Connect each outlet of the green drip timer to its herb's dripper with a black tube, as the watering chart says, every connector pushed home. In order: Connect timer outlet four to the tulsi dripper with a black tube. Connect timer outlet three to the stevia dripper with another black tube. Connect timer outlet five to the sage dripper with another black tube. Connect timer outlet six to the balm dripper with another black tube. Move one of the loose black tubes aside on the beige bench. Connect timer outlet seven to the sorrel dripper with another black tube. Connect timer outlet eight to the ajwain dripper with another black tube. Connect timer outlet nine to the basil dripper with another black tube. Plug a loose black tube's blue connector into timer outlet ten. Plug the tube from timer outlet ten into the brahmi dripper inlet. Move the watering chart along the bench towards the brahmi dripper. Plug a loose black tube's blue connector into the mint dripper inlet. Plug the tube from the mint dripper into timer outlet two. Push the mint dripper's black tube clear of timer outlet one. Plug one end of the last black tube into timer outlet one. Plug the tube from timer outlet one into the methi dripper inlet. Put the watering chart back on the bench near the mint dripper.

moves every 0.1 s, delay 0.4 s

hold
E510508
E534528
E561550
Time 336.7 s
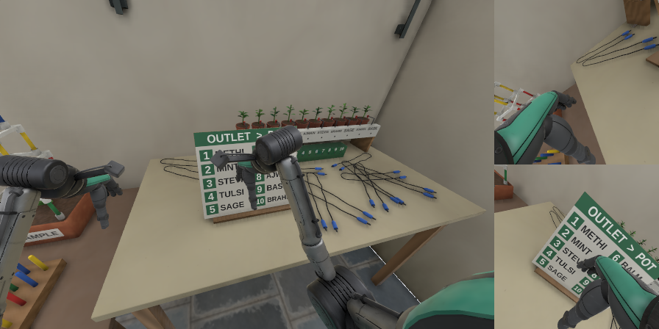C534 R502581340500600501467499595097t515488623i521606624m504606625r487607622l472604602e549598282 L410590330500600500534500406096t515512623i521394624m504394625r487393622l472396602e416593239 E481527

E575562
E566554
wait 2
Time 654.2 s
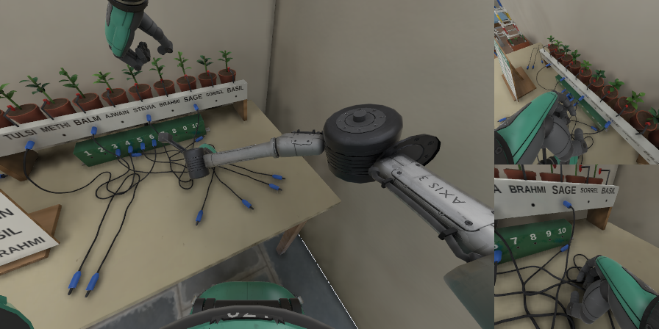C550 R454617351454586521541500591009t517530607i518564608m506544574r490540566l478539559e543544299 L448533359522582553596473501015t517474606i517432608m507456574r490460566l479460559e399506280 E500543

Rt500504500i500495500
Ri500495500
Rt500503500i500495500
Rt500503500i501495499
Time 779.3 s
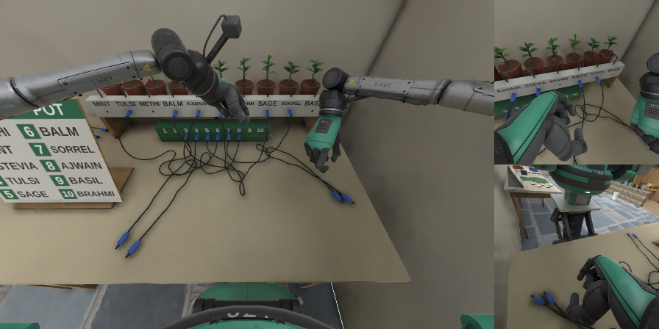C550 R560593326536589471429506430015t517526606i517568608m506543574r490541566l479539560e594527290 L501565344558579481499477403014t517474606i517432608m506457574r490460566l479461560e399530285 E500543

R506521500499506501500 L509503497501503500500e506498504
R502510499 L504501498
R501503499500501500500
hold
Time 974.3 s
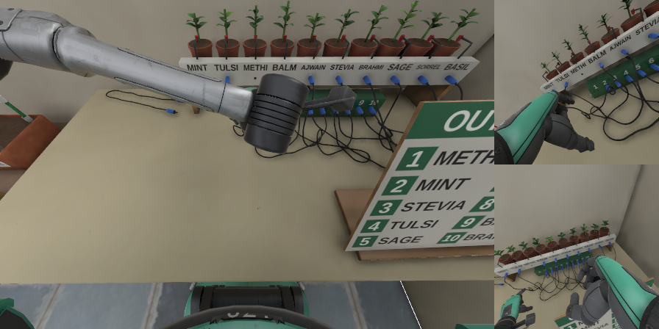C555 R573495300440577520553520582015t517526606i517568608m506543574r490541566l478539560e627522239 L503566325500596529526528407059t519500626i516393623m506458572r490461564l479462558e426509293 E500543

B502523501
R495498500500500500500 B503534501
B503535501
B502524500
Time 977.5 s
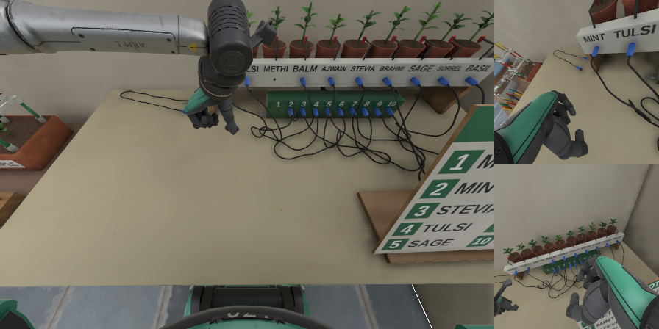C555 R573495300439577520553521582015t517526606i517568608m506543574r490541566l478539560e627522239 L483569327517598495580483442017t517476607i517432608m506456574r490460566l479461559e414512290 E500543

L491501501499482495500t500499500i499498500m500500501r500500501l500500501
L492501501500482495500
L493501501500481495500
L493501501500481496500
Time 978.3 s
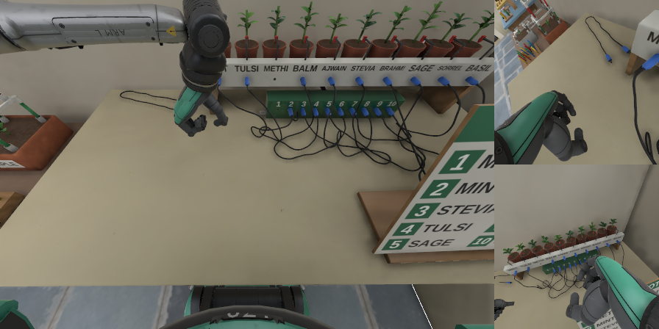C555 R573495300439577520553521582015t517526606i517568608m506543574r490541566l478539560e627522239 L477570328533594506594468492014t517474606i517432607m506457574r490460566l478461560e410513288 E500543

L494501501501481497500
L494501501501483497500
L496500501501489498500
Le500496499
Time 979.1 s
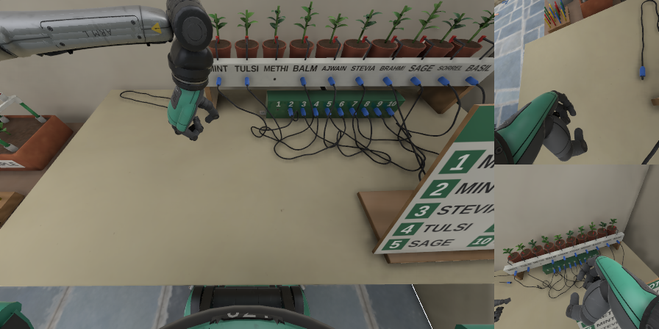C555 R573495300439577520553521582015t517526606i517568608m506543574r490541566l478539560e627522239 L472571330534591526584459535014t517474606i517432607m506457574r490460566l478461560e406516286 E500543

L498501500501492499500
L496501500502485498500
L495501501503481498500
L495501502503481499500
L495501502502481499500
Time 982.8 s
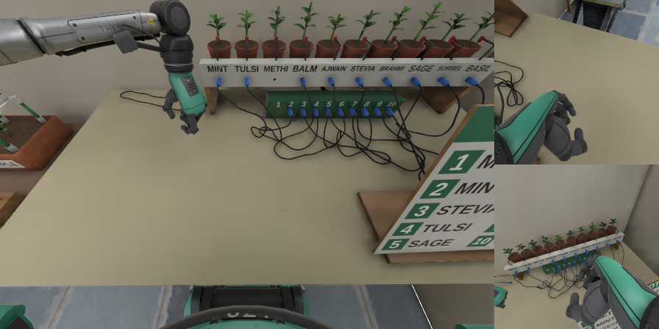C555 R573495300439577520553521582015t517526606i517568608m506543574r490541566l478539560e627522239 L451576338444583504429450550014t517474606i517432607m506457574r490460566l478461560e410519289 E500543

L491503505497482497500
L490503507497482496500
L490503508497482495500
L490504508498481495500
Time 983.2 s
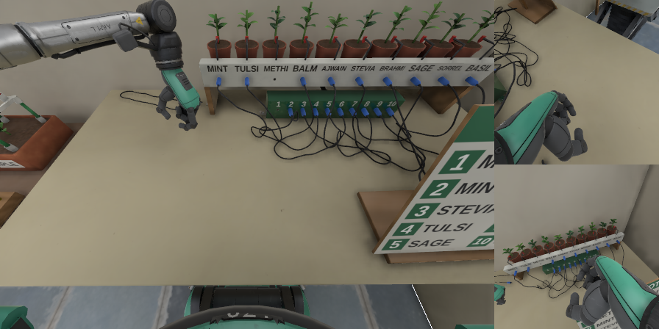C555 R573495300439577520553521582015t517526606i517568608m506543574r490541566l478539560e627522239 L448577340448584485417453530014t517474606i517432607m506457574r490460566l478461560e409521289 E500543

L491504509498481495500
L491504510498482495500
L492505511498482495500
L492504512499482495500
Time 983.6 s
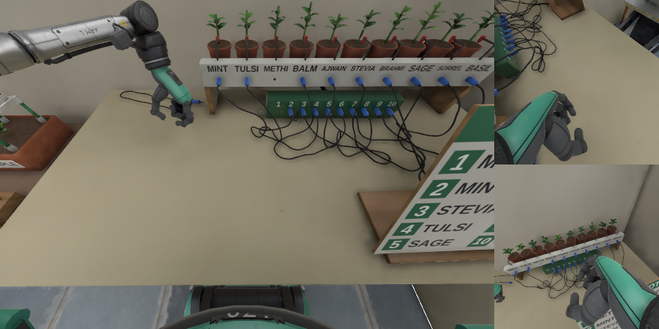C555 R573495300439577520553521582015t517526606i517568608m506543574r490541566l478539560e627522239 L445579342459586468409460508014t517474606i517432607m506457574r490460566l478461560e407523288 E500543

L493505512499481494500
L494504513499481494500
L495504514499482495500
L496504514500482495500
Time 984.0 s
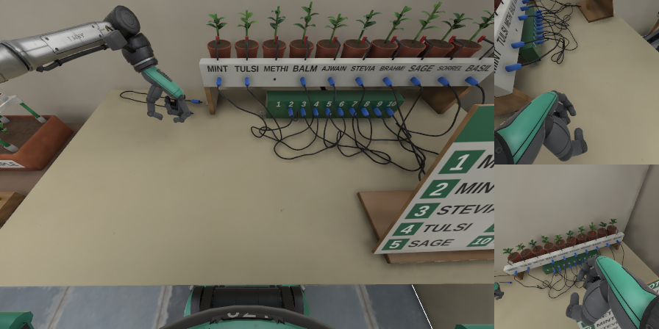C555 R573495300439577520553521582015t517526606i517568608m506543574r490541566l478539560e627522239 L441581346476587457407466484014t517474606i517432607m506457574r490460566l478461560e406526287 E500543

L496504514500482494500
L495503514500481494500
L496503514501481494500
L496503515501482494500
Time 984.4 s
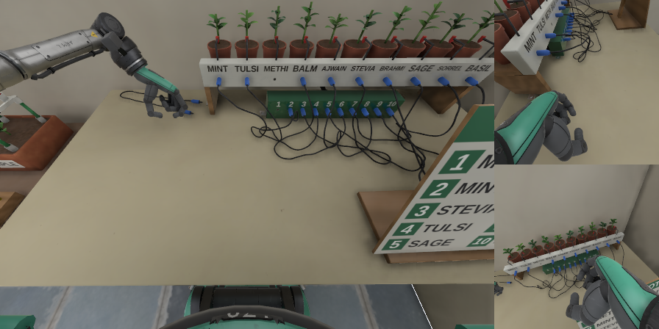C555 R573495300439577520553521582015t517526606i517568608m506543574r490541566l478539560e627522239 L440582351496587451412473460014t517474606i517432607m506457574r490460566l478461560e405529286 E500543

L496504516501482494500
L496504517502482494500
L496504519503482494500
L495505520503482493500
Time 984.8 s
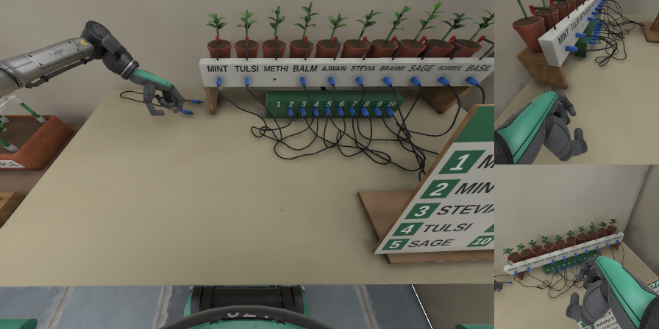C555 R573495300439577520553521582015t517526606i517568608m506543574r490541566l478539560e627522239 L439584357516587453424480437014t517474606i517432607m506457575r490460566l478461560e402531284 E500543

L495506523504482493500
L495508529504482494500
L495509532504484494500
L496509528503489496500
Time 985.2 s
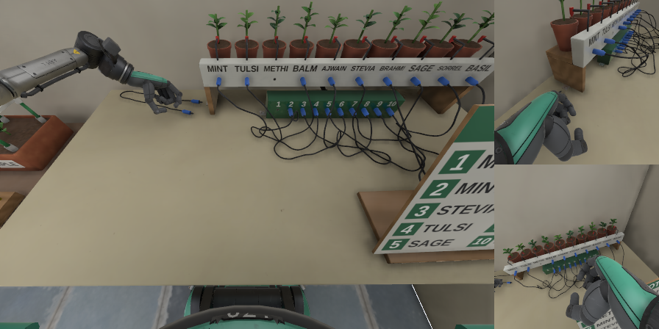C555 R573495300439577520553521582015t517526606i517568608m506543574r490541566l478539560e627522239 L438586365535585462442488420014t517474606i517432607m506457575r490460566l478461560e400534283 E500543

L497506521503494498500
L499503511
hold
L499499500500500500500
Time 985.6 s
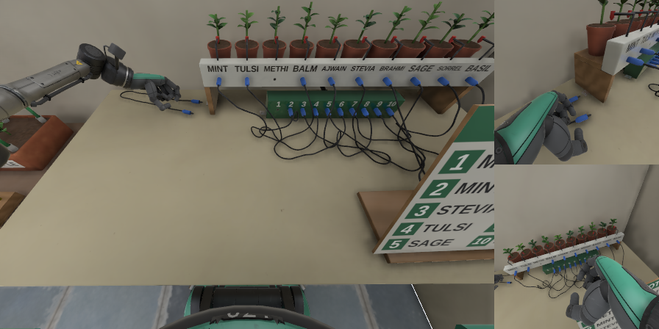C555 R573495300439577520553521582015t517526606i517568608m506543574r490541566l478539560e627522239 L436589377551583477463497407014t517474606i517432607m506457575r490460566l478461560e402538284 E500543

hold
hold
L501500500
hold
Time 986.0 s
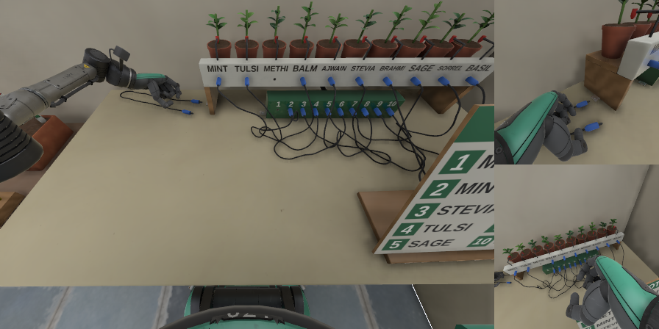C555 R573495300439577520553521582015t517526606i517568608m506543574r490541566l478539560e627522239 L435590383554582481468500405014t517474606i517432607m506457575r490460566l478461560e408540287 E500543

L501500500
L501500500
hold
hold
L508506496
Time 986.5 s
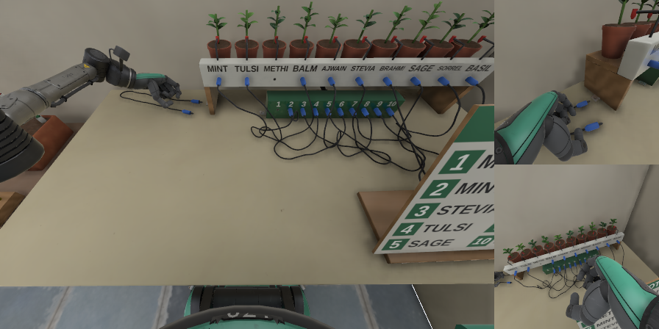C555 R573495300439577520553521582015t517526606i517568608m506543574r490541566l478539560e627522239 L435590383554582481468500405014t517474606i517432607m506457575r490460566l478461560e409540288 E500543

L516512492
L519514490
L517514491
L511514494
L504514498
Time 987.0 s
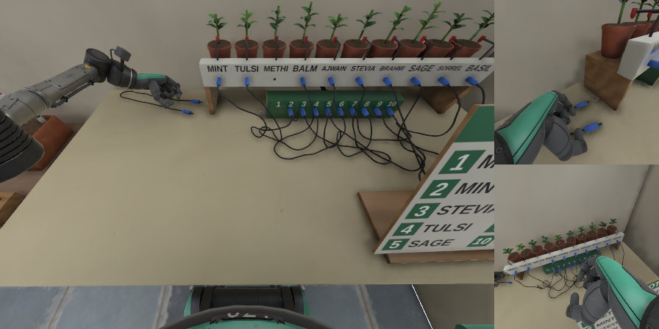C555 R573495300439577520553521582015t517526606i517568608m506543574r490541566l478539560e627522239 L437591383554582481468500405014t517474606i517432607m506457575r490460566l478461560e408540287 E500543

L500511500
L500507500
L500503500
hold
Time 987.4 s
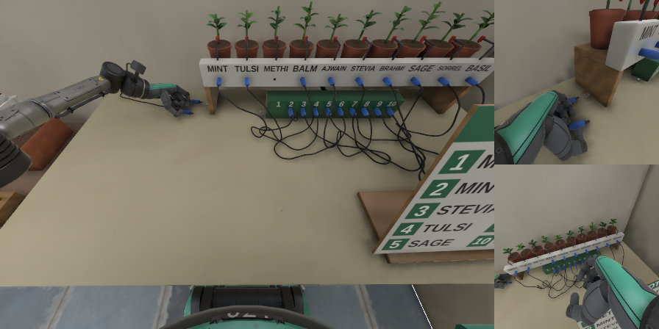C555 R573495300439577520553521582015t517526606i517568608m506543574r490541566l478539560e627522239 L444597379554582481468500405014t517474606i517432607m506457575r490460566l478461560e404542284 E500543

Ll501500499
hold
hold
hold
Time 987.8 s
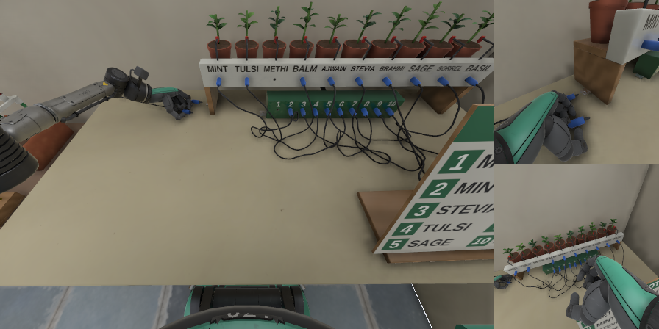C555 R573495300439577520553521582015t517526606i517568608m506543574r490541566l478539560e627522239 L444600380554582482468500405014t517474606i517432607m506457574r490460566l479461560e405544285 E500543

hold
Lt500495500i500504500
hold
Li500505500
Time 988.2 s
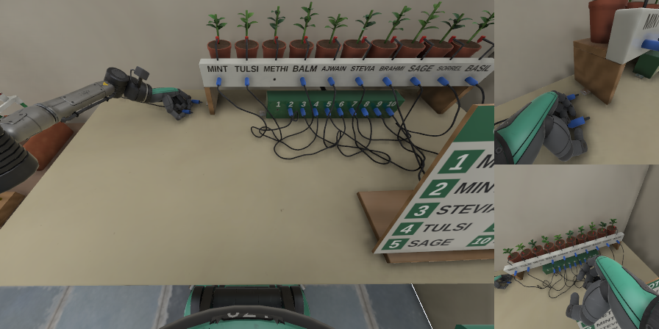C555 R573495300439577520553521582015t517526606i517568608m506543574r490541566l478539560e627522239 L444600380554582482468500405014t517474606i517432607m506457574r490460566l479461559e405544285 E500543

Li500505500
hold
Lt501499500i501505500
Lt501498500i501505500
Lt500497500i500505500
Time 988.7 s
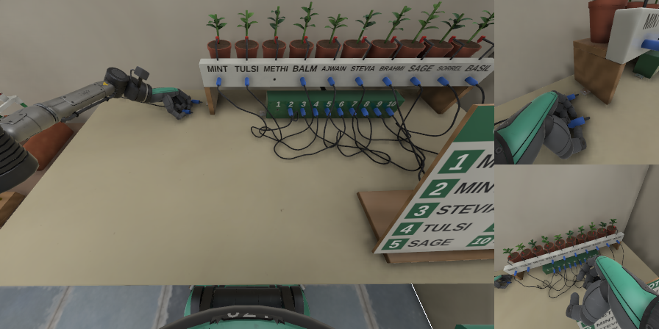C555 R573495300439577520553521582015t517526606i517568608m506543574r490541566l478539560e627522239 L444600380554582482468500405008t517469606i518436608m506457574r490460566l479461559e405544285 E500543

Lt500498499i500503499
Lt501489495i502511494m500500498r500499498l500500499
Lt502480489i504518488m500500497r500500497l500500497
Lt503477486i505521485m500500497
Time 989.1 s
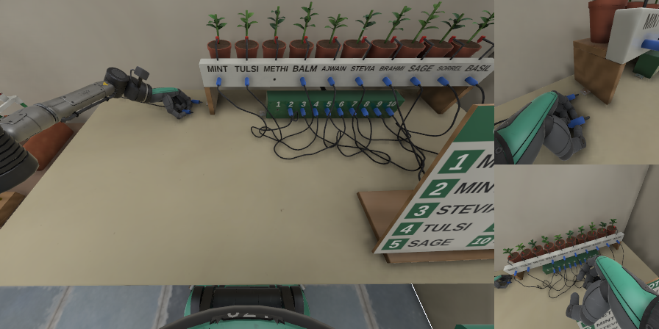C555 R573495300439577520553521582015t517526606i517568608m506543574r490541566l478539560e627522239 L444600380554582482468500405004t518468606i519441608m506457574r490460566l479461559e405544285 E500543

Lm500500497r500500497
Lm500500497r500500497l501500498
Lm500500497r500500497l501499498
Li505521485m500500497r500500497l500499498
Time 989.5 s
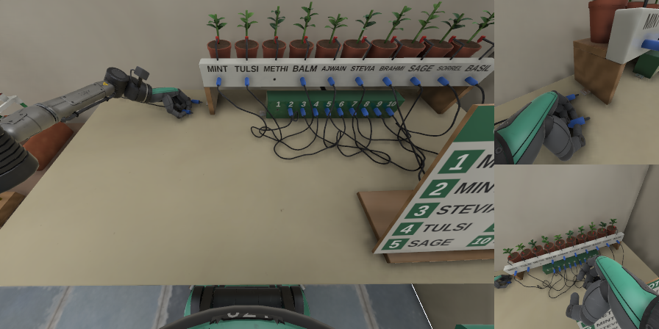C555 R573495300439577520553521582015t517526606i517568608m506543574r490541566l478539560e627522239 L444600380554582482468500405001t518466606i519443608m506457573r490460565l479461558e405544285 E500543

Lm500500497r500500497l500500498
Lm500500497l500500498
L500501499m500500497r500499498l500499498
hold
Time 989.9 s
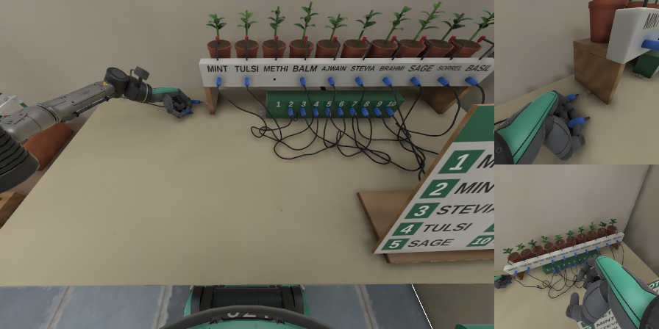C555 R573495300439577520553521582015t517526606i517568608m506543574r490541566l478539560e627522239 L444600380554582482468500405000t518465606i518443608m506456569r490460561l480460555e405544285 E500543

L500500499m500499498r499499498l500499499
L500498499
L500494499
L499487499t502482489i504519488m500499499r500499499l500499499
L498483493500502501500t502486492i503515491m500499498l500499498
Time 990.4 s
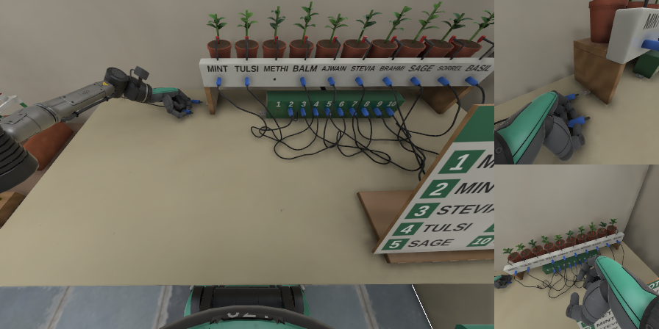C555 R573495300439577520553521582015t517526606i517568608m506543574r490541566l478539560e627522239 L444600379554582481468500405000t518465606i518443608m506456564r491459558l479459552e405544285 E500543

L496483482498505502500t501490495i502511494r500499499
L495483474496509504500t501489494i502512493r500498499e482483489
L494484472496513506500t502486492i503514491e488482493
L495485474496517507500t502484491i504516490m500500501l500500501
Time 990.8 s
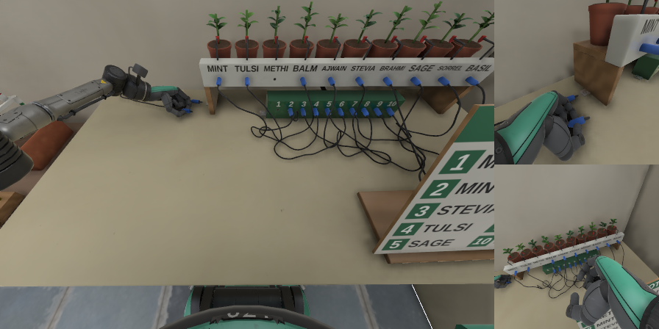C555 R573495300439577520553521582015t517526606i517568608m506543574r490541566l478539560e627522239 L444598379554582481468500405001t518465606i518443608m506455563r490459557l478459551e404542284 E500543

L496486478496518507500t502482489i504518488
L496488481496518508500t503480488i505519487
L496488484496518508500t503478486i505521485
L497489485497519507500
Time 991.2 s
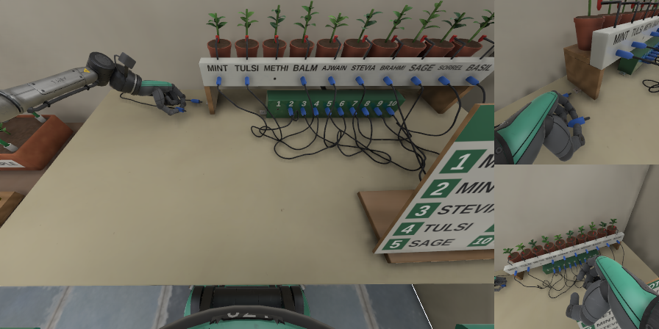C555 R573495300439577520553521582015t517526606i517568608m506543574r490541566l478539560e627522239 L441591370547584472457494410002t518465606i518443608m506454561r490457555l478458550e397536280 E500543

L498489486498519507500
L497490486499519507500
L497490487499519507500
L497490487499518507500
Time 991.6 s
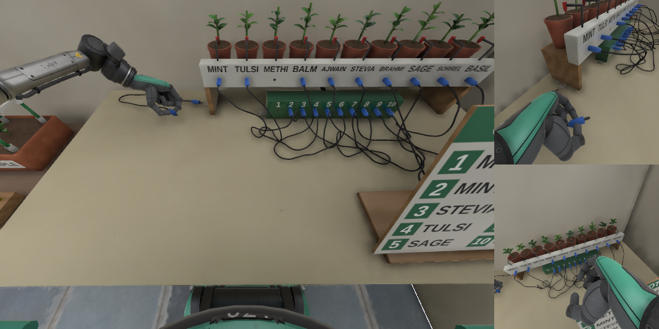C555 R573495300439577520553521582015t517526606i517568608m506543574r490541566l478539560e627522239 L439586361528586458437484424001t518465606i518443608m506454562r490457555l478458551e398532282 E500543

L498489488500518507500
L498491490500515505500t502481489i504518488
L499495495500508503500t502485491i503516490
Lt502487493i503514492
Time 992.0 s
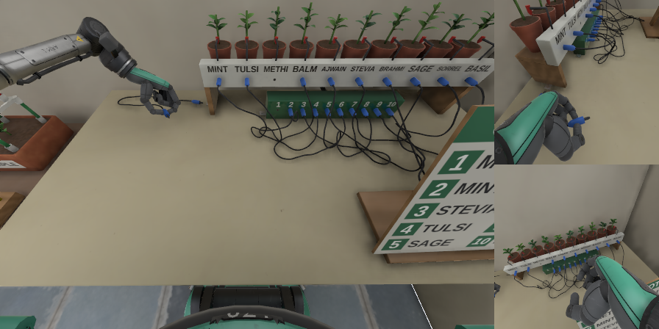C555 R573495300439577520553521582015t517526606i517568608m506543574r490541566l478539560e627522239 L437582355507587452421475444001t518465606i518443608m506454562r490457555l478458551e401529284 E500543

L500500500t501490495i502511494
hold
hold
L499495496500507503500
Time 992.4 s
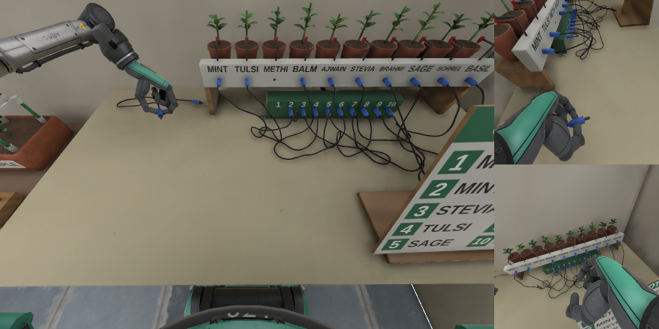C555 R573495300439577520553521582015t517526606i517568608m506543574r490541566l478539560e627522239 L435579351491587452414469460002t518465606i519443608m506454562r490457555l478458551e403526285 E500543

L497490492500515505500
L497488491500518507500t501488494i502512493
L497489493500518508500
L498489494500518508500t502489494i502511493
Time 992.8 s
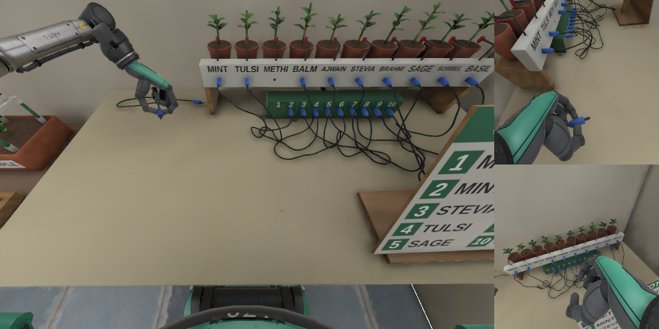C555 R573495300439577520553521582015t517526606i517568608m506543574r490541566l478539560e627522239 L435579351491587452414469460002t517466606i519443608m506454562r490457555l478458551e403526285 E500543

L498489495501517508500
L498490497501517509500
L499490498501517509500t502489494
L499491499502517509500
